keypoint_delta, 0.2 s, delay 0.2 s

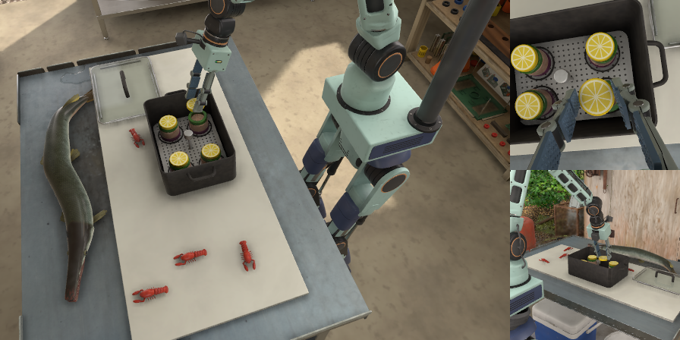R -155 799 832, -35 92 -18, -44 1 90, 46. Base. Camera 957, 1 81 59, 100 -1 0

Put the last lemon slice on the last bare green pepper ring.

R500500510499501505503501497 B500500500
